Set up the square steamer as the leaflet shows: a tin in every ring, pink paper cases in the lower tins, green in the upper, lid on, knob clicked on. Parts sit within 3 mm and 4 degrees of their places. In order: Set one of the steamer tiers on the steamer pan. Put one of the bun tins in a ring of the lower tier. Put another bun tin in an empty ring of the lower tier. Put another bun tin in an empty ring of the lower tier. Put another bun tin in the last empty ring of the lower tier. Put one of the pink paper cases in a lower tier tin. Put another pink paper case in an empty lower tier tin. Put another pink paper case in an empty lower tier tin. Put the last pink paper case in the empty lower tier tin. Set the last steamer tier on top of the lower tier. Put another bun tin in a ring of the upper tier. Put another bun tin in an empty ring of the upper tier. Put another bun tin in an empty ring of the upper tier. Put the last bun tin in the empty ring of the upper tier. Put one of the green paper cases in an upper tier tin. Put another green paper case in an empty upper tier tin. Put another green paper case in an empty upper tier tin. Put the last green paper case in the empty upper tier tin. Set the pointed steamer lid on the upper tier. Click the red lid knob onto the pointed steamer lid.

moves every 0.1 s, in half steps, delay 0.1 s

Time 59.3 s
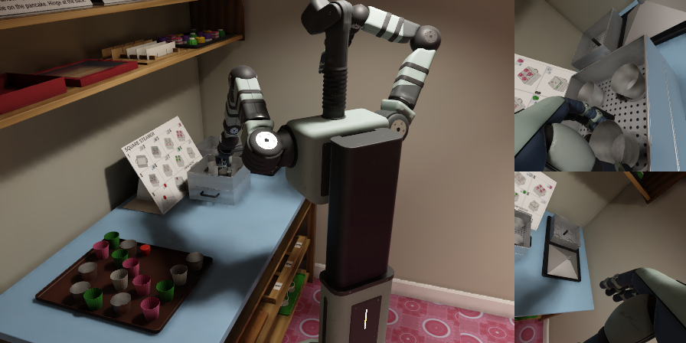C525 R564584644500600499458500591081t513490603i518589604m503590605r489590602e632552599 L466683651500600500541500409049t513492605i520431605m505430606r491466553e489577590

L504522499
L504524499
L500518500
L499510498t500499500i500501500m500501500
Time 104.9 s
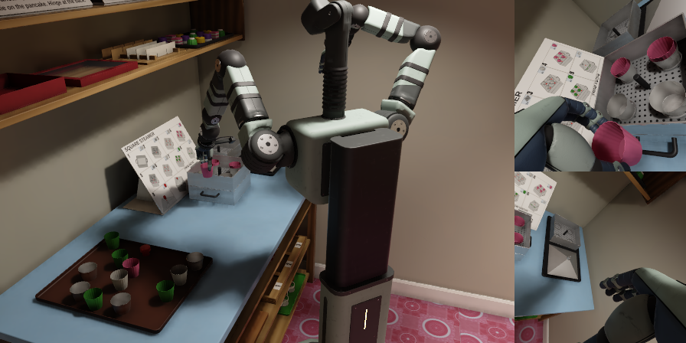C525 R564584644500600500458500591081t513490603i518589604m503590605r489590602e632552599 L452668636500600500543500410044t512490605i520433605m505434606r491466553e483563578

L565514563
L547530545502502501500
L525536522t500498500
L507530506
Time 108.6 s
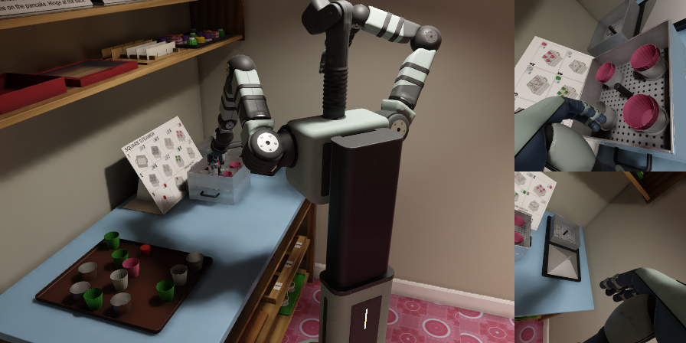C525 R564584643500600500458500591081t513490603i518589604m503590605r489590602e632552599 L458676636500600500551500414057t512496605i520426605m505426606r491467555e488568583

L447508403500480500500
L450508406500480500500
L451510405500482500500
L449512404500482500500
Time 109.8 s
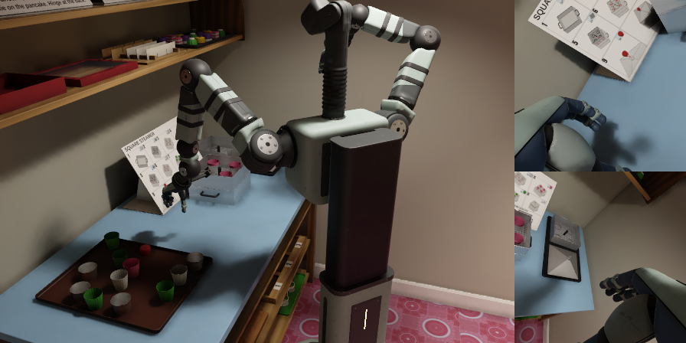C525 R564584643500600500458500591081t513490603i518589604m503590605r489590602e632552599 L426684574500600500583500445057t512496605i520426605m505426606r491467555e454567557

L450514406499480502500e455518447
L451514405499482502500e456518442
L452514405500482500500
L451512403500480500500
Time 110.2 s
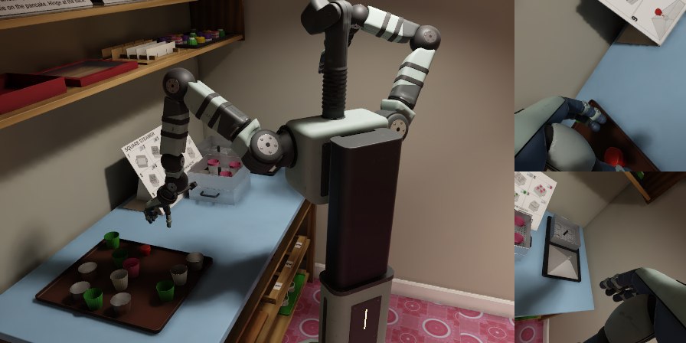C525 R564584644500600499458500591081t513490603i518589604m503590605r489590602e632552599 L416687557500600500589500455057t512496605i520426605m505426606r491467555e447569548

L451512403500480500500
L452512405500480500500
L453512409500482500500
L459514419500482500500
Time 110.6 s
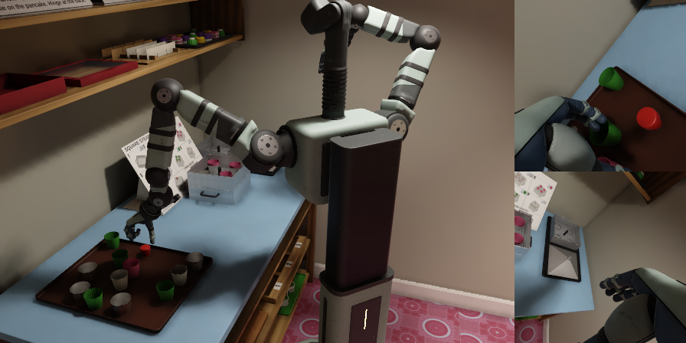C525 R564584643500600500458500591081t513490603i518589604m503590605r489590602e632552599 L405690535500600500595500470057t512496605i520426605m505426606r491467555e440575535

L468514432499486502500
L481518457499490502500
L493518481
L500512494
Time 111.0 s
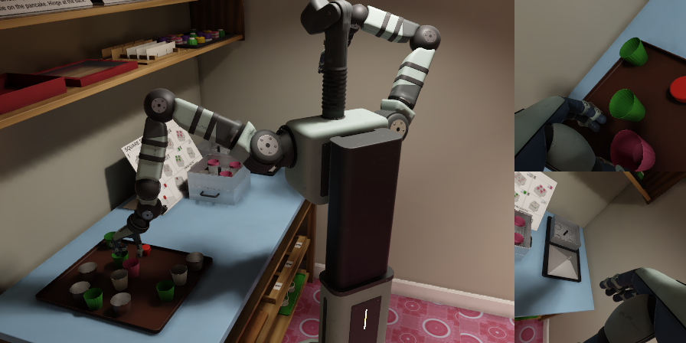C525 R564584643500600500458500591081t513490603i518589604m503590605r489590602e632552599 L400693526500600500597500477057t512496605i520426605m505426606r491467555e437579530

hold
hold
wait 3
L504498501
hold
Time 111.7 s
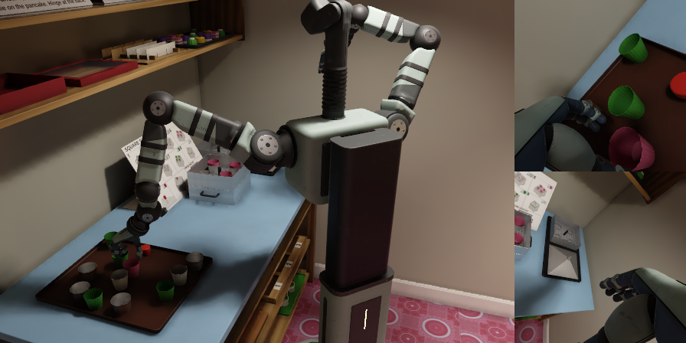C525 R564584643500600500458500591081t513490603i518589604m503590605r489590602e632552599 L400695525500600500597500477057t512496605i520426605m505426606r491467555e436580530

hold
hold
L504504499
L506512502
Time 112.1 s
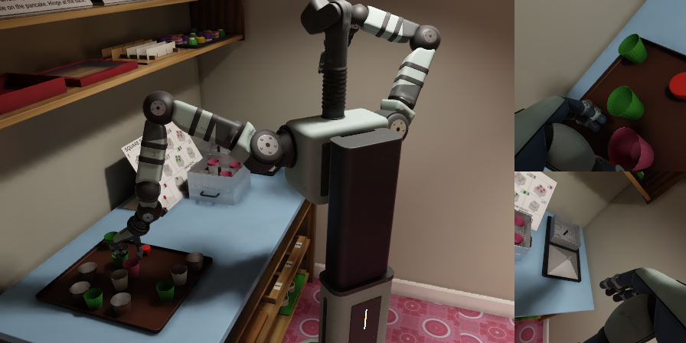C525 R564584643500600500458500591081t513490603i518589604m503590605r489590602e632552599 L400695525500600500597500477057t512496605i520426605m505426606r491467555e436580530

L506510502
L506506502
L506514500
L504524499i500501500m500502500
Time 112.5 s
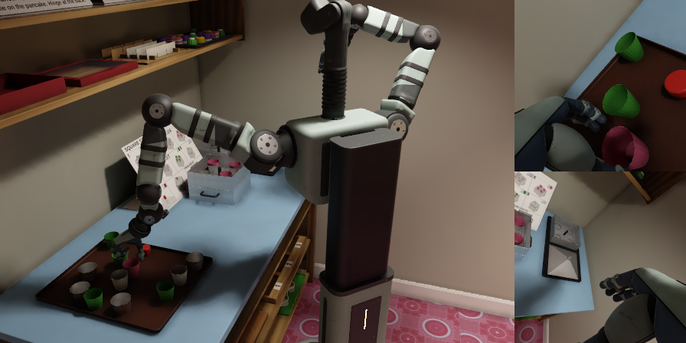C525 R564584643500600500458500591081t513490603i518589604m503590605r489590602e632552599 L401698526500600500597500477057t512496605i520426605m505426606r491467555e435583529

L502522499t500497500i500504500m500505500
L501514498
L502506499i500504500m500505500
Lt500497500i500504500
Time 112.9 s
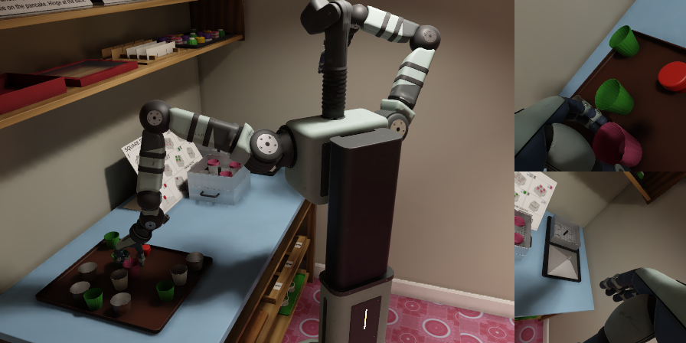C525 R564584643500600500458500591081t513490603i518589604m503590605r489590602e632552599 L401701526500600500597500477051t512493605i520429605m505430606r491467555e434586527

hold
L502498501
Lt500497500
L501494498t500499500i500502500m500502499
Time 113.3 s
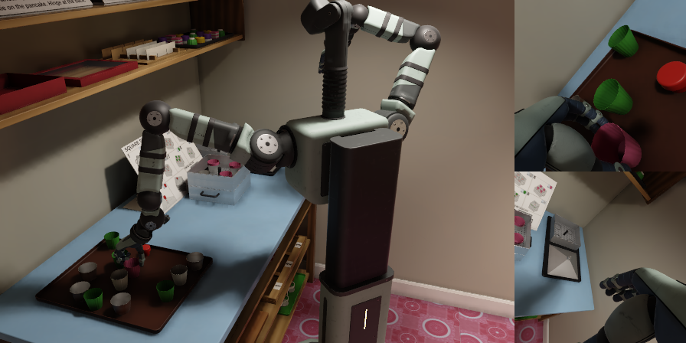C525 R564584643500600500458500591081t513490603i518589604m503590605r489590602e632552599 L401702526500600500597500477046t513491605i520433605m505433606r491467555e434586527

L502474499500502500500t500494499i500504499m500505498r500499498
L504452501500506500500t501489499i500506499m500508498r500500497
L509426513500510500500t501488499
L514414531500514500500t500490499i500505500r500500498e541428533
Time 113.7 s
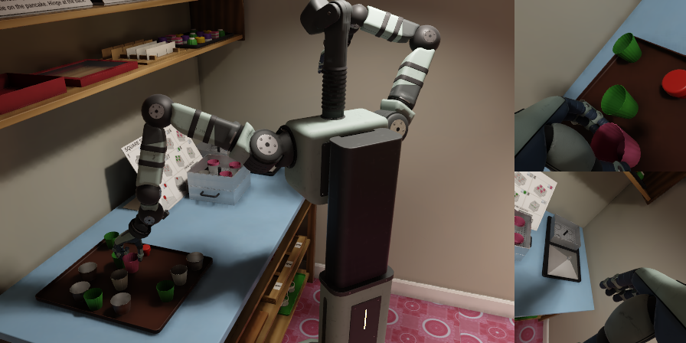C525 R563584643500600500458500591081t513490603i518589604m503590605r489590602e632552599 L401693527500600500596500473042t513489605i520435605m505435605r491466553e437579531

L522432562500516500500t500493499i500503500m500505499r500500498
L530458590500518500500t500496500i500502500m500504500r500500498
L537478602500520500500t500497500i499501500r500499498
L536482604500520500500t500497500m500503500
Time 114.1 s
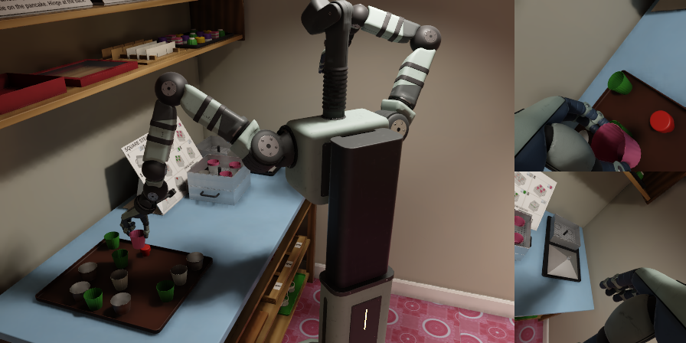C525 R564584643500600500458500591081t513490603i518589604m503590605r489590602e632552599 L407682544500600500592500461043t513491605i520436605m505435605r491466551e445569541

L536482604500520500500t500498500m500502500r500499500
L536482604500520500500r500500502
L538482605502520501500i501500500
L536480604502520501500t500498500r500501502
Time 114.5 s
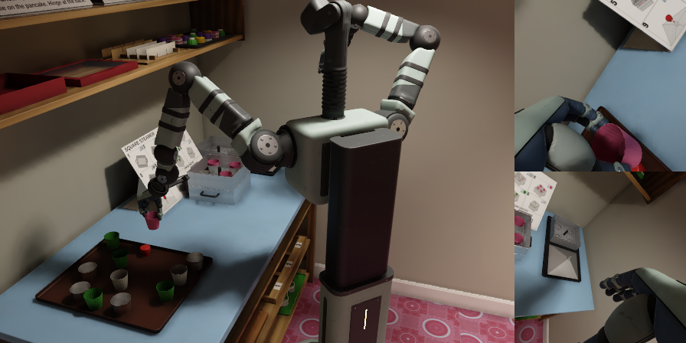C525 R564584643500600500458500591081t513490603i518589604m503590605r489590602e632552599 L413680563500600500586500449044t513491605i520436605m505435606r491465551e451565551

L536480604500520500500
L536482606500520500500r500500502
L536482606500520500500t499499500i499500500
L535482604500520500500r500500501
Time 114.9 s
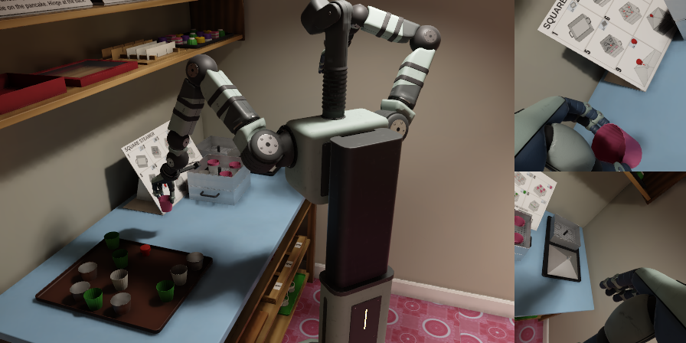C525 R564584644500600500458500591081t513490603i518589604m503590605r489590602e632552599 L421676589500600500577500436044t513492605i520435605m505435606r491466554e464563565

L536480604500520500500
L536482604502520499500t500497500
L536482604502520501500t500496500i500501500
L535482602500520500500t500495500r500500499
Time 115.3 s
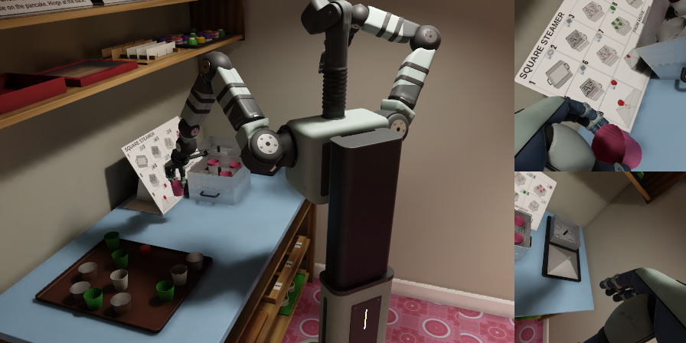C525 R564584644500600500458500591081t513490603i518589604m503590605r489590602e632552599 L428672611500600500567500426044t512492605i520435605m505435606r491466554e473563573

L536482606500520500500t500496500
L535482604500518500500t500497500
L536486606500520500500
L536488606502520501500t500498500
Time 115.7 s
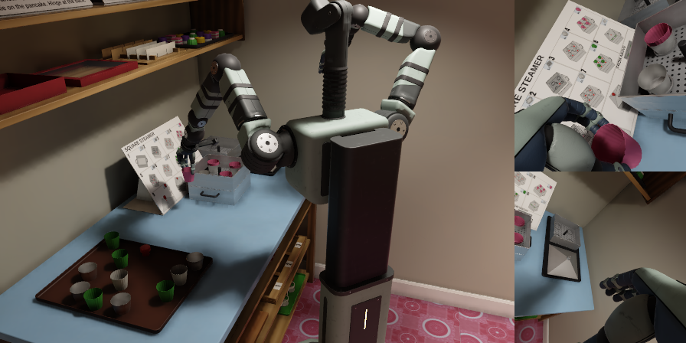C525 R564584644500600500458500591081t513490603i518589604m503590605r489590602e632552599 L435669633500600499555500417044t512491605i520435605m505435606r491466553e479566579

L536494604502520501500
L536500600502520501500r500500501
L530514584500516500500
L520530560500512500500t500498500
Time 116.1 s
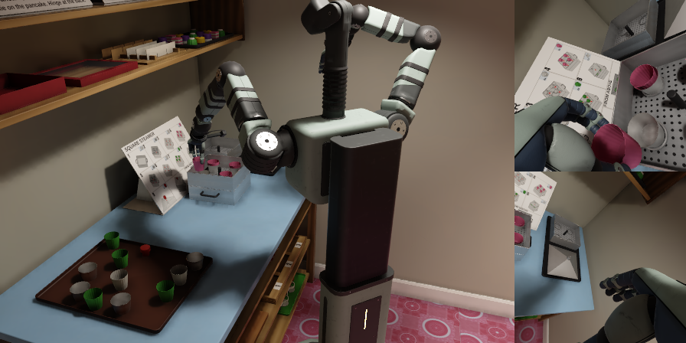C525 R564584644500600500458500591081t513490603i518589604m503590605r489590602e632552599 L442670654500600499544500410044t512492605i520435605m505435606r491466554e480575586

L510534532
L504530509
L501514498
hold
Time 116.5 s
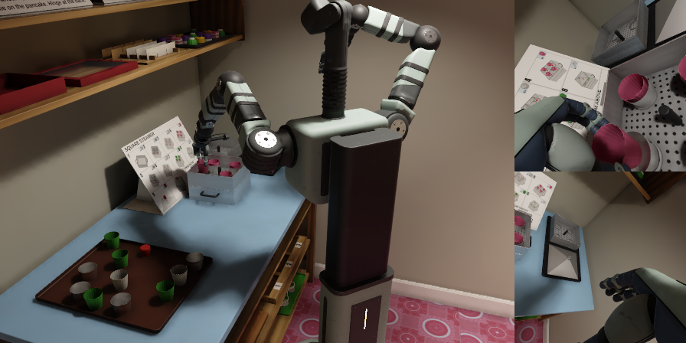C525 R564584644500600499458500591081t513490603i518589604m503590605r489590602e632552599 L443676659500600499541500409044t512492605i520435605m505435606r491466554e480581589

L499498496t501498500
hold
hold
hold
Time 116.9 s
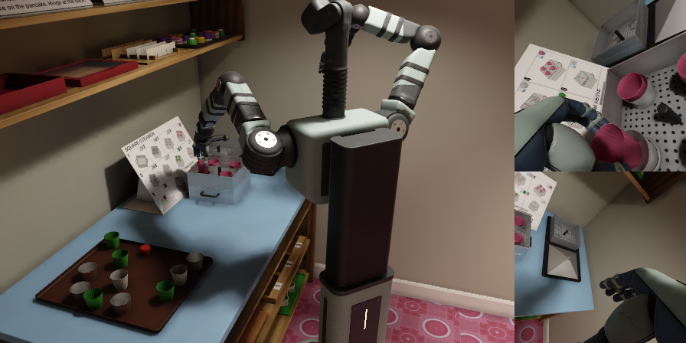C525 R564584644500600500458500591081t513490603i518589604m503590605r489590602e632552599 L443676659500600500541500409044t513492605i520435605m505435606r491466554e480581589

L499500496
L497500495t499498500
hold
hold
hold
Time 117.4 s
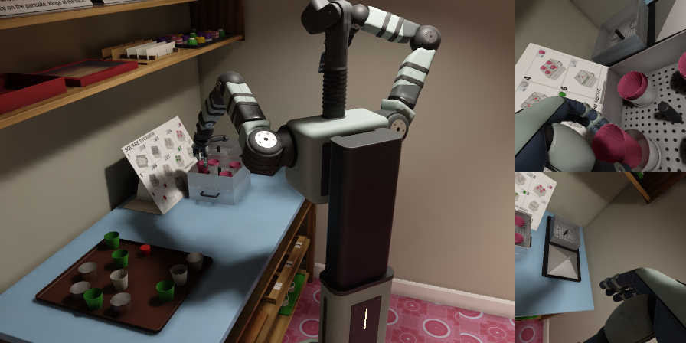C525 R564584644500600500458500591081t513490603i518589604m503590605r489590602e632552599 L442676658500600500541500409044t513492605i520435605m505435606r491466554e479581589

L500512500t500497500
L501524502
L501532502r500500499
L501532502
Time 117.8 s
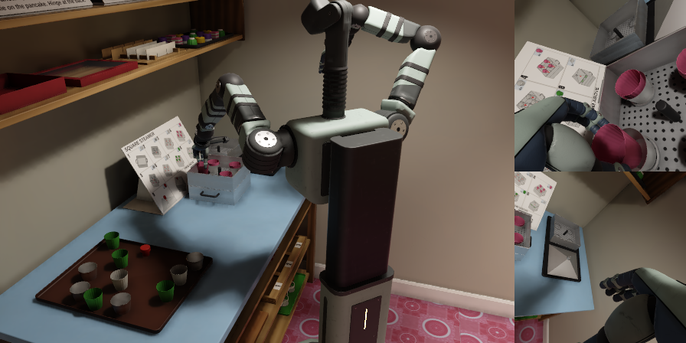C525 R564584644500600500458500591081t513490603i518589604m503590605r489590602e632552599 L442679659500600500541500409044t513492605i520435605m505435606r491466554e479584590

L500526500
L500518500t500498500m500501500
L501512498t500499500
Lt500501500i500499500m500499500
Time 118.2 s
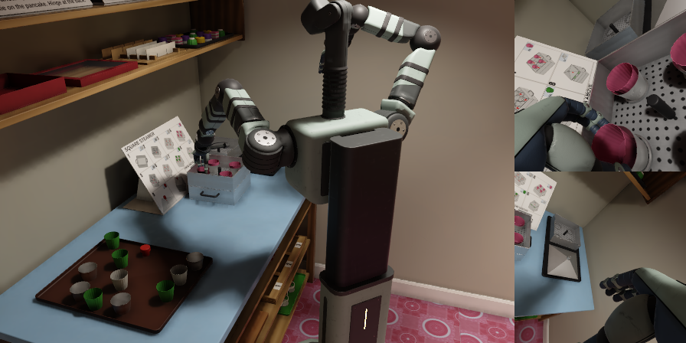C525 R564584644500600499458500591081t513490603i518589604m503590605r489590602e632552599 L442685660500600500541500409044t513492605i520435605m505435606r491466553e478588592

hold
Lt500501500i500498500m500499500
Lt500502500m500499500
Lt500503500i500496500m500497500
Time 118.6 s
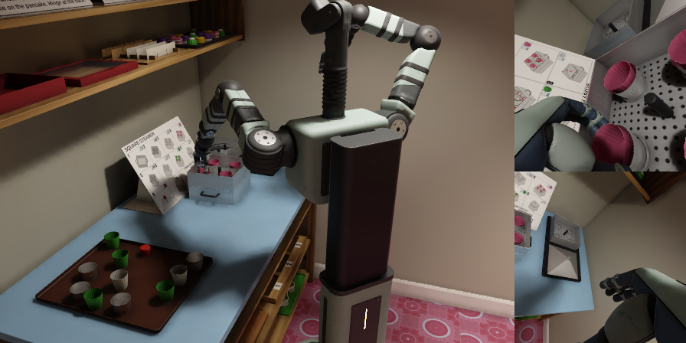C525 R564584644500600500458500591081t513490603i518589604m503590605r489590602e632552599 L442685660500600500541500409046t513493605i520434605m505434606r491466553e478588592

Lt500503500i500495500m500495500r500500501
Li500494500m500494500r500500502
hold
L501496498t500503500i500495500m500495499
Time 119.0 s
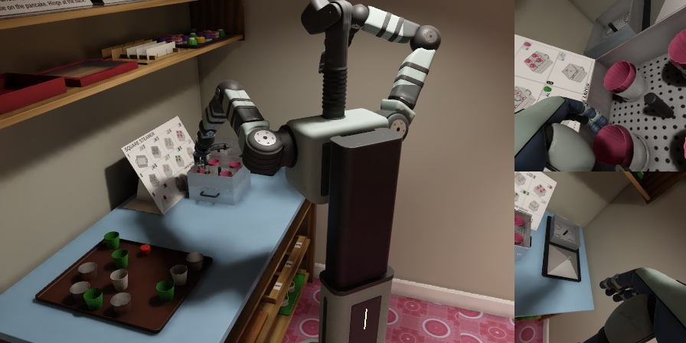C525 R564584644500600500458500591081t513490603i518589604m503590605r489590602e632552599 L442685660500600500541500409054t512496605i520429605m505429606r491466554e478588592

L501492498t500502500r500500501
L501482496
L501476496
L499480498
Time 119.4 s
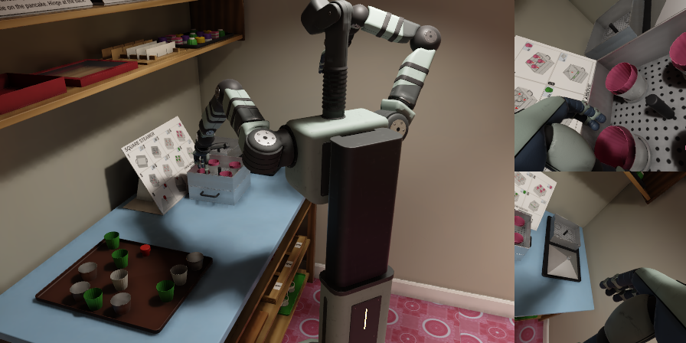C525 R564584644500600499458500591081t513490603i518589604m503590605r489590602e632552599 L443684660500600500541500409061t512498605i520425605m505424605r491466555e478587591

hold
hold
L501498498
L501496496i500501500m500502500
